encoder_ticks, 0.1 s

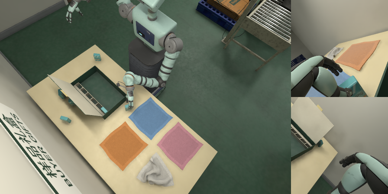R joints 30 131 -6 113 136 -66 45, 422 -369 395, 0 0 -100, 100 0 0, 81, tips 13 -10 103, 18 89 104, 3 90 105. L joints 32 17 -19 109 23 -138 132, 533 259 97, 34 13 -93, -39 -88 -26, 43, tips 13 -12 104, 18 -67 105, 3 -67 105. Torso joints 237. Base. Camera 832 601 1257, -34 -23 -91, -69 72 7
2389,3542,1975,3336,3597,1293,2556,81,13,-10,103,18,89,104,3,90,105,2418,2242,1837,3283,2308,480,3552,43,13,-12,104,18,-67,105,3,-67,105,237,0,0,2048

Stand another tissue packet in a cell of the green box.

2389,3543,1976,3335,3598,1292,2556,81,13,-10,103,18,89,104,3,90,105,2406,2255,1816,3267,2300,511,3566,43,13,-12,104,18,-67,105,3,-67,105,237,0,0,2048
